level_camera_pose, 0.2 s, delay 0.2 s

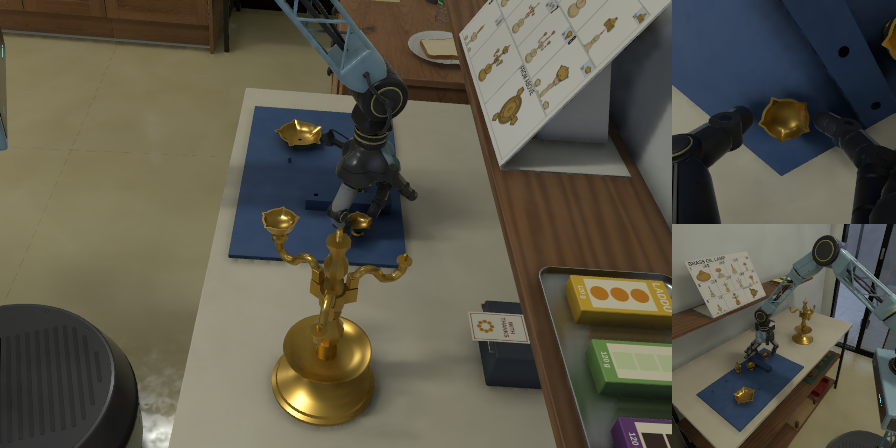R 113 856 1024, -1 100 0, 68 1 74, 61, tips 0 -43 176, 30 125 157, 0 41 178, -30 122 159. Camera 906, 5 65 76, 100 -8 0
R528714506499600500568501574061t500500500i500500500m500500500r500500500

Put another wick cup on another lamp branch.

R528714506499600500568501574045t500509500m500492500r500503497
